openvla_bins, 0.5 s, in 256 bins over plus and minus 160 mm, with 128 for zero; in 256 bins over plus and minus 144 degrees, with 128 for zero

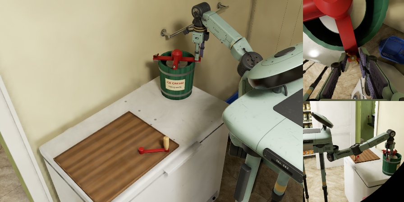R 246 -242 1617, 4 78 63, 41 -59 70, 29. Base. Camera 1067, -4 -78 -62

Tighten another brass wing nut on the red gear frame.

128 128 128 129 162 156 0 128 128 128
